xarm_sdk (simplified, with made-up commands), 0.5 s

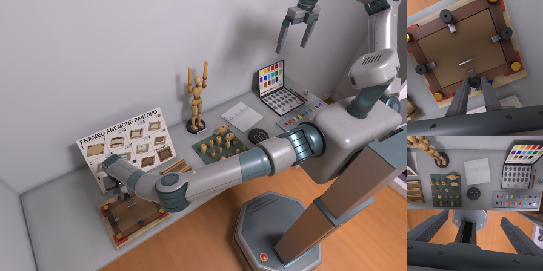R 442 -22 601, 0 0 -100, 0 -100 0, 128. L 390 815 51, 0 0 -100, 11 99 0, 29. Base. Camera -229 780 1132, 56 -33 -76, -46 -89 5
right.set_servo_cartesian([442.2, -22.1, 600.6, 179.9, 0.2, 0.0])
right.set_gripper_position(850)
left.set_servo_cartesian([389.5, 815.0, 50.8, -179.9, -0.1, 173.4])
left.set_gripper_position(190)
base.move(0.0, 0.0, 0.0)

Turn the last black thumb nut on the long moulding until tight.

right.set_servo_cartesian([442.0, -22.2, 600.6, 179.9, 0.2, 0.0])
left.set_servo_cartesian([390.3, 815.2, 51.3, -179.9, -0.2, 162.2])
left.set_gripper_position(0)
base.move(0.1, -0.1, 0.0)
